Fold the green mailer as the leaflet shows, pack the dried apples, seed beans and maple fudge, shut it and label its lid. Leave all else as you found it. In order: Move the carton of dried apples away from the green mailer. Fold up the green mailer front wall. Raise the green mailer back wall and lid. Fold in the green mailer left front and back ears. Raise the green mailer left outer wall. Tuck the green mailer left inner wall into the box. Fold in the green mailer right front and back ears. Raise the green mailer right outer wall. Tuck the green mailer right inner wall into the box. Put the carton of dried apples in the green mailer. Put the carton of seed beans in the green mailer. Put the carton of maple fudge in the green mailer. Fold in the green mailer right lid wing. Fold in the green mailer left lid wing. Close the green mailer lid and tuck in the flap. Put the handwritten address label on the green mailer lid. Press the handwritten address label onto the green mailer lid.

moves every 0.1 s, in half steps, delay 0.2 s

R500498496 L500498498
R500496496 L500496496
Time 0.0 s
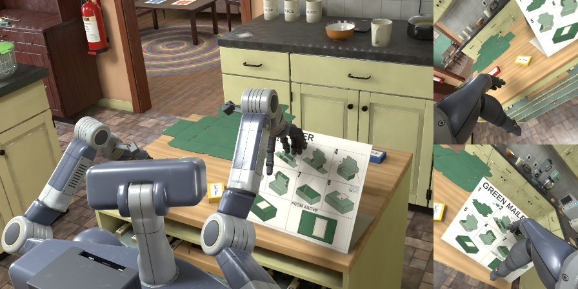C528 R526671543500600499552501585096t515488623i521606624m504606625r487607622l472604602e492675471 L430689558500600500448500415096t515512623i521394624m504394625r487393622l472396602e368689503

R502488498e502488500 L502486496e500490500
R502476498e502478500 L502476498e500478500
R502466496e500468500 L500466498e500468500
R500458496e502460500 L500458496e500462502
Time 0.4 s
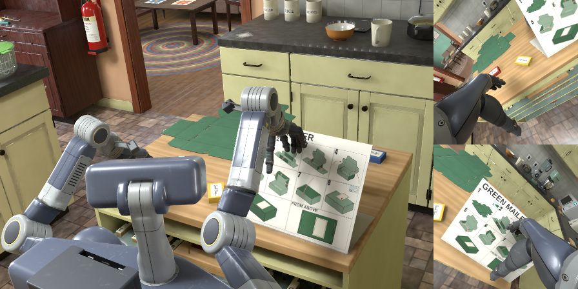C528 R526668543500600499552501585096t515488623i521606624m504606625r487607622l472604602e492672471 L430687558500600500448500415096t515512623i521394624m504394625r487393622l472396602e368687503

R500450496e506452500 L500448496e502456504
R502456496e504458500 L502454498e502460504
R502460496e502462500 L502460498e502464502
R500462498e502462502 L502462498e502464502
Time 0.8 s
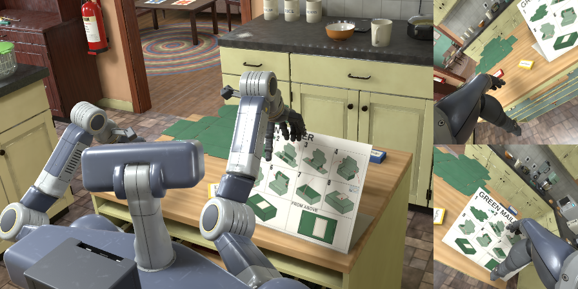C528 R526659542500600499552501585096t515488623i521606624m504606625r487607622l472604602e492665471 L430678558500600500448500415096t515512623i521394624m504394625r487393622l472396602e368680503

R500458498e502460500 L500460496e500462500
R502462496e500462500 L500460496e500462500
R502460496e500462500 L500460496e500462500
R500458496e502458500 L502456498e502460502
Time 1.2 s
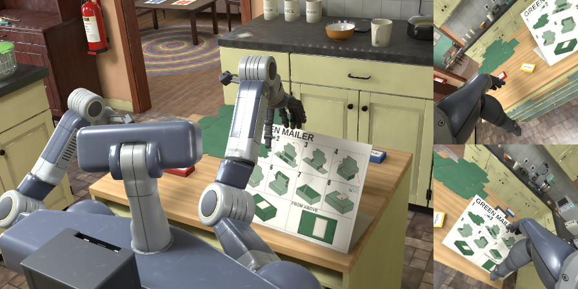C528 R526651543500600499552501585096t515488623i521606624m504606625r487607622l472604602e492656471 L430670558500600500448500415096t515512623i521394624m504394625r487393622l472396602e368671504

R500462496e502464500 L502462498e502464502
R500466496e502466502 L500464496e500468500
R502462498e502462502 L500460496e500464500
R502458496e502458500 L500458496e500460500
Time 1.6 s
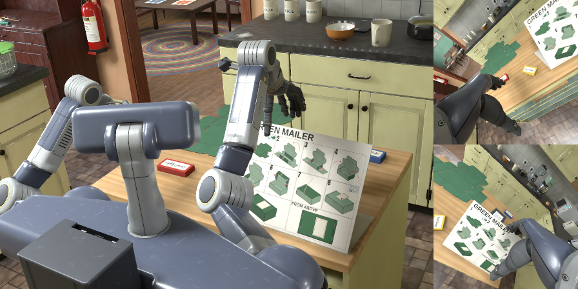C528 R526642543500600499552501585096t515488623i521606624m504606625r487607622l472604602e492646471 L430660558500600500448500415096t515512623i521394624m504394625r487393622l472396602e368661504

R502460496e502462500 L502462496e500464502
R500462496e502464500 L502462498e502464502
R500462496e500464500 L502462498e502464502
R502460496e500460500 L500458496e500462500
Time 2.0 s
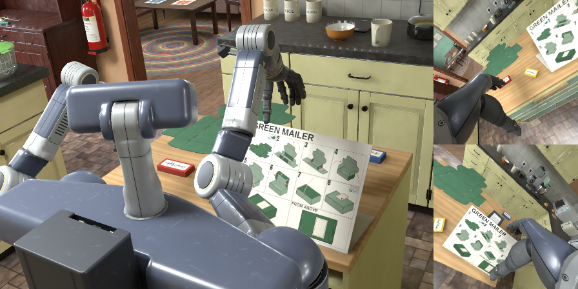C528 R526634543500600499552501585096t515488623i521606624m504606625r487607622l472604602e492639471 L430653558500600500448500415096t515512623i521394624m504394625r487393622l472396602e368654503

R502458496e500458500 L500458496e500460500
R500458496e502458500 L500458496e502460500
R500462496e502464500 L502462496e500464500
R502472496e500472500 L502470498e500472498
